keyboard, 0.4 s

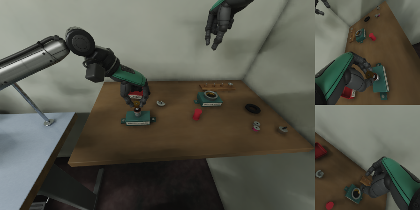R 175 113 417, 0 100 0, -15 0 99, 15, tips 15 25 124, 15 68 125, 6 44 74, -10 40 66, -22 39 60. L -62 277 306, -2 100 0, -92 -1 -38, 14, tips 15 -31 124, 25 -60 126, 6 -61 125, -10 -40 61, -21 -40 55. Base. Camera 1231, 2 68 73, 100 -3 0

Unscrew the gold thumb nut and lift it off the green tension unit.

L> r1 q47 x14 ring 0 -1 -3 little 0 -1 -3
